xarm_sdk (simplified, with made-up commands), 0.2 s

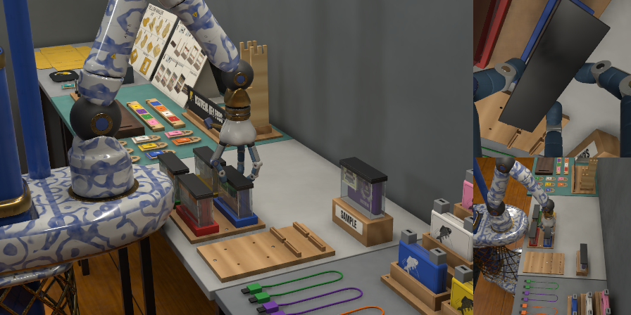R 385 -17 116, -2 4 -100, 100 0 -2, 49, tips 0 -36 147, 25 17 145, -26 17 145. Base. Camera -230 -1540 780, 35 87 -35, 92 -39 -4
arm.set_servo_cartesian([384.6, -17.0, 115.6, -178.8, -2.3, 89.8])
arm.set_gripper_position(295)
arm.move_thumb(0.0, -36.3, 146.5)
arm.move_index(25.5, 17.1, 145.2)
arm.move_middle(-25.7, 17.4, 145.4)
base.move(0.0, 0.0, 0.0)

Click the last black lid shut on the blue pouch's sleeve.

arm.set_servo_cartesian([384.5, -17.2, 113.6, -178.8, -2.7, 89.9])
arm.set_gripper_position(192)
arm.move_thumb(0.0, -21.5, 142.6)
arm.move_index(17.2, 9.8, 142.3)
arm.move_middle(-17.5, 9.9, 142.6)
base.move(0.1, 0.0, 0.0)
